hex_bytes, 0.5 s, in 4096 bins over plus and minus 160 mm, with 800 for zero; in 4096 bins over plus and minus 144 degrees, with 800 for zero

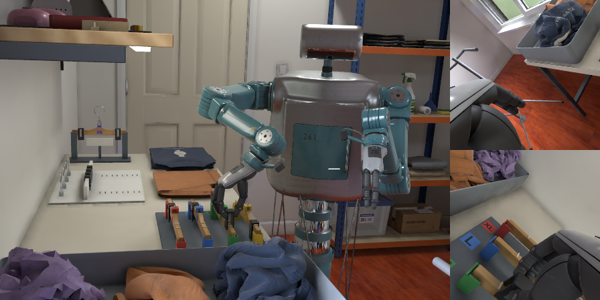R 31 443 1266, -2 100 -3, -97 -3 -22, 16, tips 15 31 124, 24 62 125, 6 62 125. L 397 384 1265, 0 100 0, 17 0 98, 96, tips 15 12 123, 21 -106 124, 4 -106 125. Base. Camera 548, 1 21 98, 100 -4 0

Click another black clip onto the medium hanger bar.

7EF7FC9D58007FE808FF881A8E97667E778B7BF7FF7977BF800800800800800800000800800800800800800800800800800800800
